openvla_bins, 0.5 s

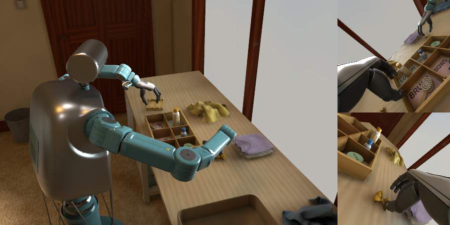R 246 177 1443, 6 78 63, 15 -63 76, 35, tips 15 22 124, 21 72 125, 4 73 125. L -93 -59 1647, 20 85 49, -97 24 -1, 43, tips 15 -18 124, 24 -76 126, 6 -75 125. Base. Camera 915, -3 -87 -48

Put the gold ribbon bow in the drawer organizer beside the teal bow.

127 150 141 128 132 130 89 128 130 128 128 127 128 128 126 128 128 128 128 128 128 128 115 128 128 128 128 128 128 128 128 128 128 128 128
